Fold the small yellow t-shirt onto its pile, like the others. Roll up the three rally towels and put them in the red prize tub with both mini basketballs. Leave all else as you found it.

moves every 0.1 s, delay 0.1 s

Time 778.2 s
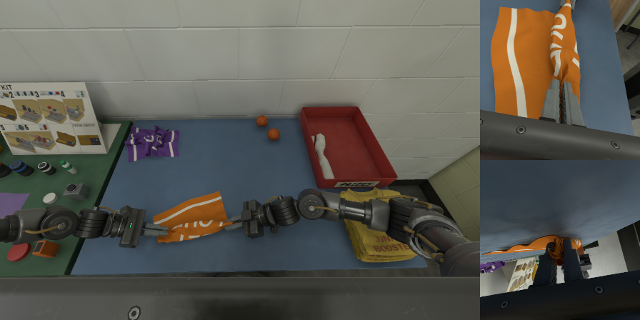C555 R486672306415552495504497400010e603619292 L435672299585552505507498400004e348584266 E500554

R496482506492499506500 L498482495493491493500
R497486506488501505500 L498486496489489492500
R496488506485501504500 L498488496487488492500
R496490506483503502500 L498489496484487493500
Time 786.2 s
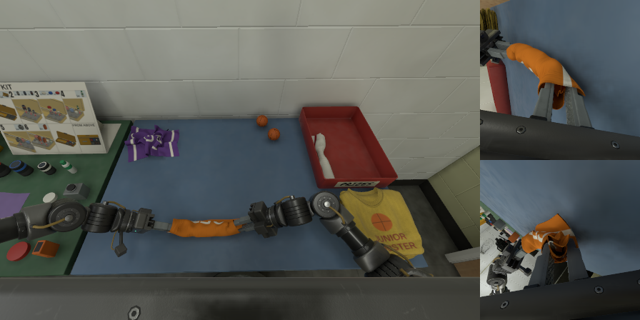C555 R495672304418557498551571452018e592639260 L442672302582557502443581513017e351591265 E500554

R512492501504498498500 L487493500503503502500
R513491501504497498500 L486492500504503502500
R512490501508494497500 L486492500508506502500
R512489502515488495500e517487518 L488491500514511503500
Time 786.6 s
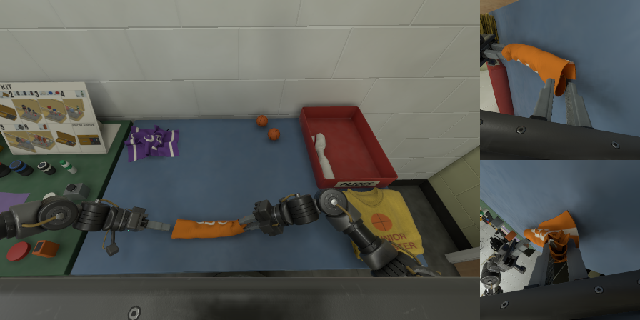C555 R500668304420560498556572459018e596637262 L436669302581559502442578521017e348586264 E500554

R510488502521483494500e520483525 L488489501519515505500
R510487503523480493500e518482528 L489489501521517506500
R508490501518484494500e512486522 L492492500517514505500
R505494501510491497500e507491512 L496495500
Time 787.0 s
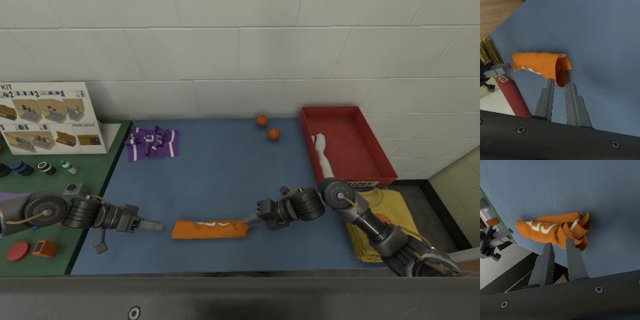C555 R504664305426568498568573495018e603631272 L432665303577564502444565552017e346581263 E500554

Re503497504 L499499499503502500500
R500500500
L500500500500500500500
hold
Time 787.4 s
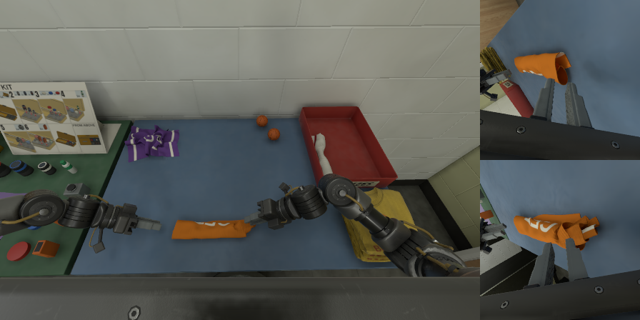C555 R505663305427568498568573498018e604630273 L432665303577564502445563555017e346581263 E500554

hold
R498497499504496498505 L499496508505504503500
R496494499508492496509e499493516 L498491517510509506500
R494492499511490496500e500487524 L498488523513512508500
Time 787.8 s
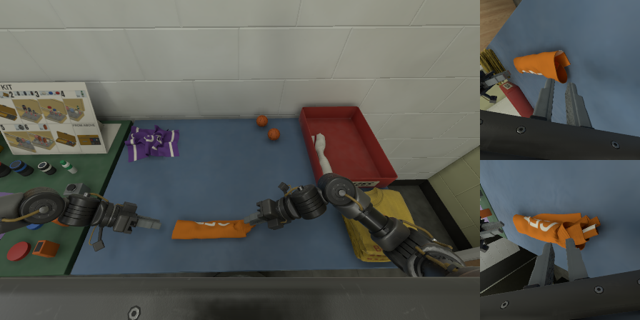C554 R504662305429570498570571506027e603629276 L431663306574567502446557562017e346580265 E500554

R495493500511489496505e501486526 L498490524512513508497
R494494499510489495500e497488524 L498490523512513508500
R494494499510489495504e494488524 L498491522512513508500
R493494498510489495500e494486526 L498492522512513508500
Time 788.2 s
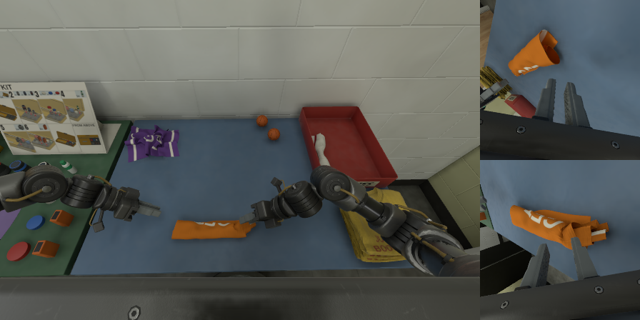C555 R501660305434575498572564526036e602624285 L430659315567575502453540579014e348579271 E500554

R493496498510488495504e494485527 L498494523511514508500
R493497499509488495500e491487524 L498495523511514508500
R493498499509488495503e489487523 L499496523511515508500
R492499499509488495500e488486525 L498499522510515508500
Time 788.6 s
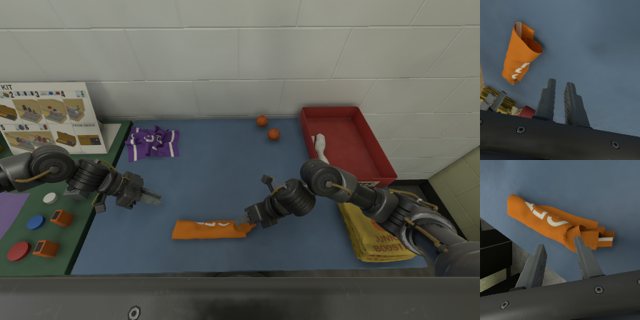C555 R499659304439579498570555546043e599619295 L430657324559581502467522592014e351578279 E500554

R491499499509488495503e487484526 L498499522510515508500
R491500499509488495500e485486523 L498500522510515508500
R491500499509487495503e483486522 L498500523510515508500
R491500498508487495500e482483523 L498500523509516507500
